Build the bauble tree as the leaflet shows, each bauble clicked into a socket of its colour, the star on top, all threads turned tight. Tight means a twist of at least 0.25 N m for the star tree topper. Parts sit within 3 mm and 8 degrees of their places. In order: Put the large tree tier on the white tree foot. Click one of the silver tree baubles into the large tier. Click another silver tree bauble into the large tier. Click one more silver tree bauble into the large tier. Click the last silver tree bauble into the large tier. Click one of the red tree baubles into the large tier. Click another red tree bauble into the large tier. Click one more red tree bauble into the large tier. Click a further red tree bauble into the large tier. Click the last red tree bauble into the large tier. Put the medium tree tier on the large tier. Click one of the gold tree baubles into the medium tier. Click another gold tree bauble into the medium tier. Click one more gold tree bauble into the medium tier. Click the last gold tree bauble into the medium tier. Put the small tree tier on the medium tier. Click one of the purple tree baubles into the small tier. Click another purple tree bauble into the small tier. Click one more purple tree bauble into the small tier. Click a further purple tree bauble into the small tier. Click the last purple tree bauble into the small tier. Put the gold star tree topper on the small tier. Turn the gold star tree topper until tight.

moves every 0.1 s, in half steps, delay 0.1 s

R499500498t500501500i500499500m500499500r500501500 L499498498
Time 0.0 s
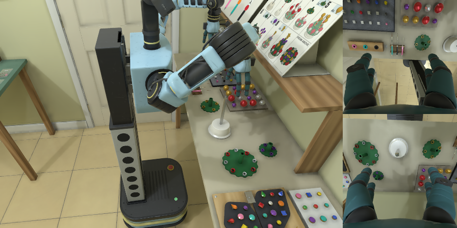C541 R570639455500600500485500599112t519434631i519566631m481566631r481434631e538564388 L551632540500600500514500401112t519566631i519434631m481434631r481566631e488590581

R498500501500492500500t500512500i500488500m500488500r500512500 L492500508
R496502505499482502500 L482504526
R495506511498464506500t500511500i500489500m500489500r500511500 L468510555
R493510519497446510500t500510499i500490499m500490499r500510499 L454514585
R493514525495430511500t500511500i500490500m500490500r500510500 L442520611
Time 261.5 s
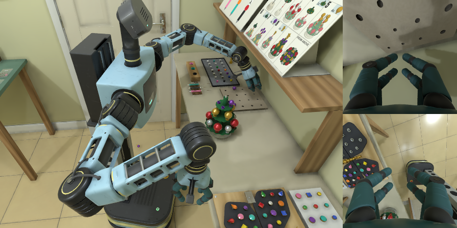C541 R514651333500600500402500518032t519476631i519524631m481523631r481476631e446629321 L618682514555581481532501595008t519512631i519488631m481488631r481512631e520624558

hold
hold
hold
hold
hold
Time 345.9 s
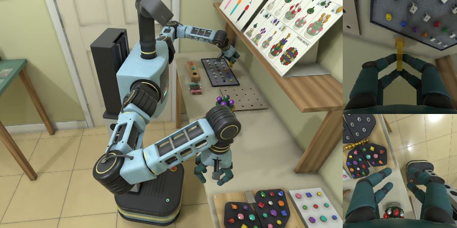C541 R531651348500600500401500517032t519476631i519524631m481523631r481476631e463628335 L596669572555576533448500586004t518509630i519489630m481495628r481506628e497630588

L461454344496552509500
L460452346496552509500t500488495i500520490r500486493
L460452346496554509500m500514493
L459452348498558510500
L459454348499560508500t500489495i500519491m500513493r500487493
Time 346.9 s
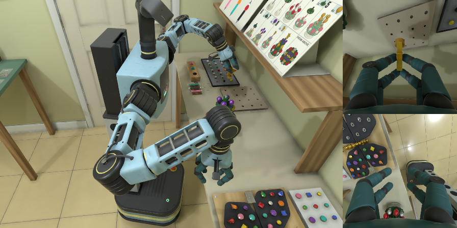C541 R531651348500600500401500517032t519476631i519524631m481523631r481476631e463629335 L581652512556583491518499598004t518510630i519489630m481495628r481506628e516618583

L452454349498572499500m500509495r500491496
L452452349495572498500i500515493e568450443
L450452348493572497500e567450436
L450452350492572494500e562454431
L448452353490570493500e560460426
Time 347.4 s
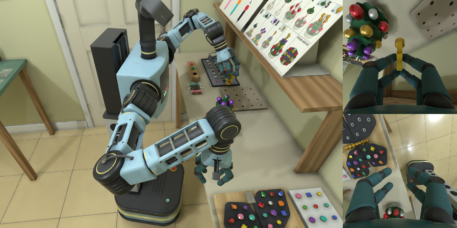C541 R531651348500600500401500517032t519476631i519524631m481523631r481476631e463628335 L571642478544582463565499576005t518510630i519489630m481494628r481506628e530608573

L454456369489562495500
L460462390489552495500
L469470418488538497500
L477480444490526498500
L485488469494516499500
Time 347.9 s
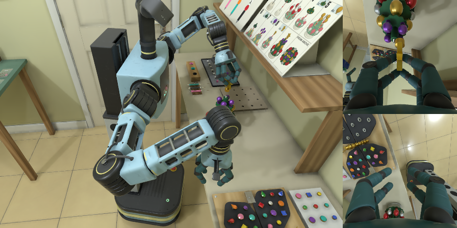C541 R531651348500600500401500517032t519476631i519524631m481523631r481476631e463629335 L563634454529579446589499546005t518510630i519489630m481494628r481506628e540601559

hold
hold
hold
L499498502498500499500
hold
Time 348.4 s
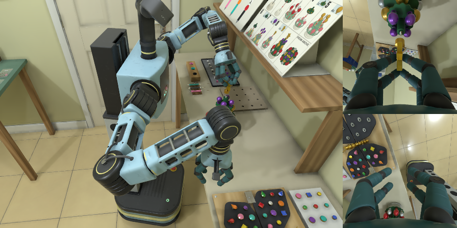C541 R531651348500600500401500517032t519476631i519524631m481523631r481476631e463629335 L561632449524577441593500538005t518510630i519489630m481494628r481506628e542601557

hold
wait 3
L498500505
hold
hold
hold
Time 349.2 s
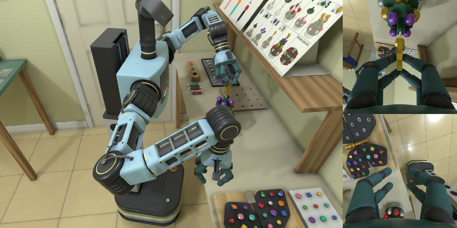C541 R531651348500600500401500517032t519476631i519524631m481523631r481476631e463629335 L561632449524577440592500538005t518510630i519489630m481494628r481506628e542602557

hold
L501510503502484501500
L503522503502470501500
L501526503502466501500
L501522503502472501500
L499518502500482500500
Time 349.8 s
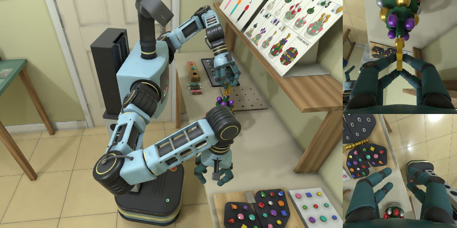C541 R531651348500600500401500517032t519476631i519524631m481523631r481476631e463629335 L561635449531577444587500549005t518510630i519489630m481494628r481506628e542600556

L501516503500488500500
L499514502
L498512504500496500500
hold
hold
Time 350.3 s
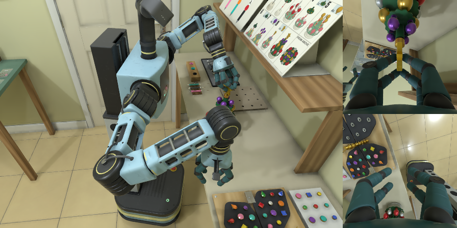C541 R531651348500600500401500517032t519476631i519524631m481523631r481476631e463629335 L562638449536577447583500556005t518510630i519489630m481494628r481506628e543600555

Li501516492
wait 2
Lt500496498i501508497m500505498r500495498
L498504504t500499500i500499500m500501500r500501500
Lt500502500i500498500m500498500r500502500
Lt500504500i500496500m500496500r500504500
Lt500511500i500490500m500488501r500511501
L497496501t500511501i500488501m500487502r500512502
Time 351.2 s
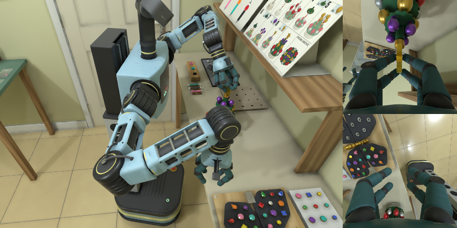C541 R531651348500600500401500517032t519476631i519524631m481523631r481476631e463629335 L562639449536577448582500557011t518513630i519486630m481492629r481509629e543600555

L497480501i500492501m500488502r500511502
L497464501504500502500m500492501r500507501e494480493
L499460502515500511500r500505501
L498466504532500521500
L498480504553498537500
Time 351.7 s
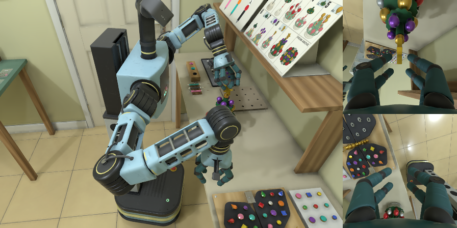C541 R531651348500600500401500517032t519476631i519524631m481523631r481476631e463629335 L562635449534581451582500557030t518523631i519477631m481478631r481522631e542597554

L494494504567498546500
L491502505568498548500
L491502505560498543500
L493500506545498531500
L493500506530500520500
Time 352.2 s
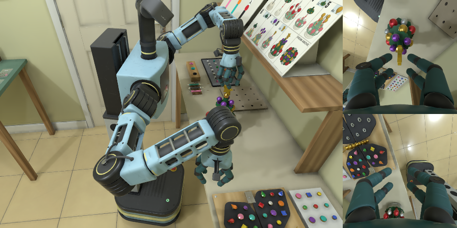C541 R531651347500600500401500517032t519476631i519524631m481523631r481476631e463629335 L561634451507599490581501558030t518523631i519477631m481478631r481523631e546591534

L495500506517500510500
hold
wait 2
L499498502500500500500
hold
hold
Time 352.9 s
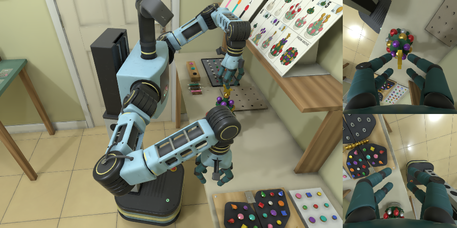C541 R531651348500600500401500517032t519476631i519524631m481523631r481476631e463629335 L560634452500600500581500558030t518523631i519477631m481478631r481523631e547590526

L497500501
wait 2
L497504503t501497499i500505499m500504499r500495499
L496506505t501488496i500519494m500517495r500481494
L498508505t500495499i500507498m500506499r500493498
L498510504500502500500t500486496i500520492m500520493r500480492
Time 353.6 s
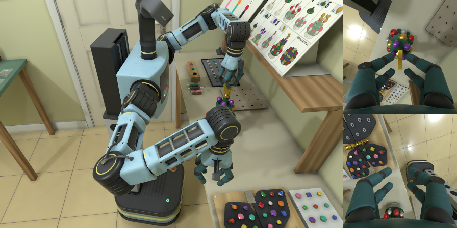C541 R531651348500600500401500517032t519476631i519524631m481523631r481476631e463629335 L560635451500600500581500558015t519517629i519485629m481485629r481514629e547590526

L498524504500510500500t500504503i500493503m500494503r500507503
L499534502500524500500t500505502
L499532502500550500500
L499518502499578502500
L498506504500606500500
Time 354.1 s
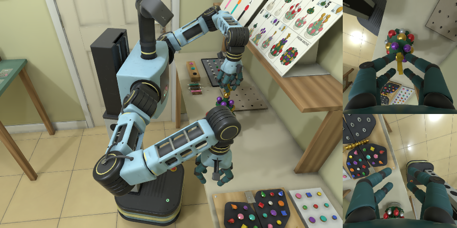C541 R531651348500600500401500517032t519476631i519524631m481523631r481476631e463629335 L560640451500600500590500544020t519519631i519482631m481483631r481517631e549592527

L497500503500626500500
L497500503498638499500
L497500501500644500500
L499500502500646500500e511524496
L497500501500648500500
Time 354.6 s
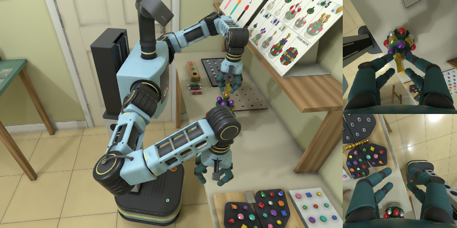C541 R531651348500600500401500517032t519476631i519524631m481523631r481476631e463629335 L560640452500600500594500467023t519519631i519480631m481481631r481520632e552598527

L497500503500648500500i500501499
L497500503500648500500i500502499r500498499
L498500504500648500500e505512498
L498500504500646500500e501500498
L498500504500646500500i500502499
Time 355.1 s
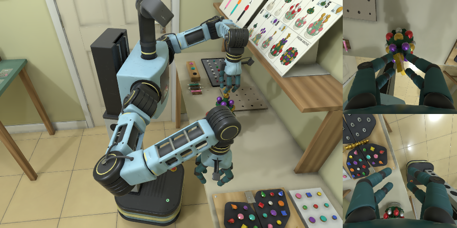C541 R531651348500600500401500517032t519476631i519524631m481523631r481476631e463629335 L560640452500600501511501401023t519519631i519480631m481481631r481520631e554603526

L497500503500646500500e500500500
L499500502500648500500i500503500r500497499e500500500
L499498502500648500500
L497498501500648500500e500500500
L497498503499646502500e500500500
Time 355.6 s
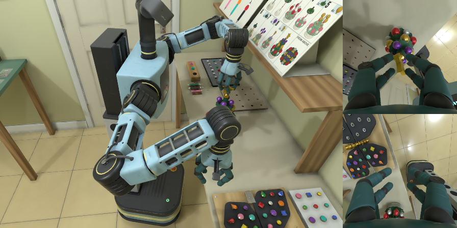C541 R531651348500600500401500517032t519476631i519524631m481523631r481476631e463629335 L560640452500600501421501439023t519519631i519481631m481481631r481520631e554602526

L498500504499646502500
L498500504499646502500i500503499e500500500
L499500502500648500500e500500500
L499500502500648500500
L497498501500648500500
